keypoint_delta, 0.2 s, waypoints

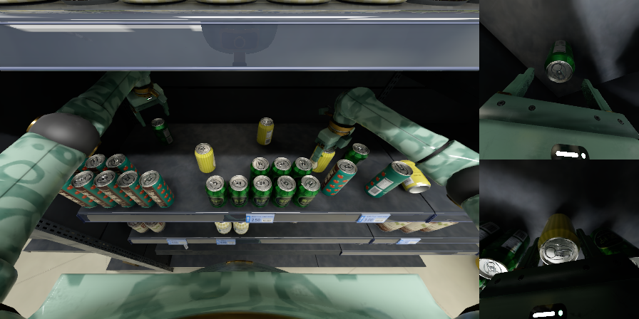R 309 443 395, 0 100 0, 87 0 49, 66. L -343 386 547, -14 98 15, -71 0 -71, 92. Base. Head 0 50. Camera 525, 0 77 64, 100 0 0

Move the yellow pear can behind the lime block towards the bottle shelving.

R500503499509499506491499496 L500500500 B500500500 E499500
